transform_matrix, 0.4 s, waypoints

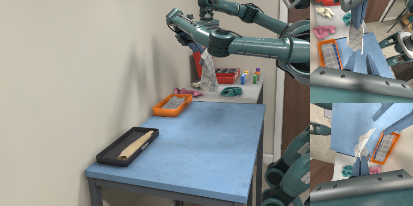R 487 -76 348, -2 -1 -100, 86 51 -2, 2. L 508 27 336, -31 -59 -75, -88 47 -1, 30. Base. Camera 124 1398 499, 40 -87 -28, -92 -40 -7
right matrix: -0.507 0.862 -0.018 0.487 0.862 0.507 -0.013 -0.076 -0.002 -0.022 -1.000 0.348; gripper: 0.002
left matrix: -0.360 -0.880 -0.308 0.508 -0.657 0.474 -0.586 0.027 0.662 -0.009 -0.749 0.336; gripper: 0.030
base: 0.000 0.000 0.000

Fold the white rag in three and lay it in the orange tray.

right matrix: -0.508 0.861 -0.018 0.487 0.861 0.508 -0.013 -0.076 -0.002 -0.022 -1.000 0.348; gripper: 0.000
left matrix: -0.360 -0.880 -0.309 0.496 -0.657 0.474 -0.586 0.009 0.663 -0.008 -0.749 0.312; gripper: 0.020
